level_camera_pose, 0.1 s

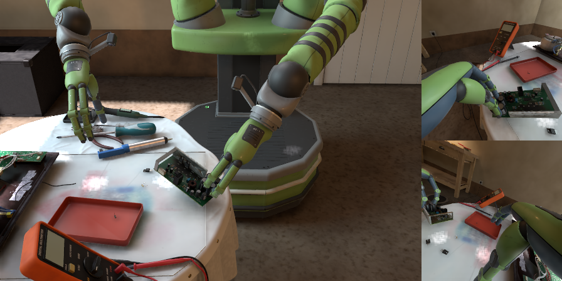R -265 482 854, 20 95 -25, -2 -25 -97, 118, tips 15 -28 141, 23 110 144, 6 110 144. L -1 546 735, -48 87 14, 27 -1 96, 24, tips 15 -20 147, 24 -56 147, 5 -61 144. Camera 604, -1 52 85, 100 2 0
R434621464520595475498475403118t500500500i500500500m500500500 L500636434452587514527499596024t500500500i500500500m500500500

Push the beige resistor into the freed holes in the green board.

R436622462517596478494479402112t500507502i500492500m500492500 L500636434452587514526499596008t506464497i494531484m501511496
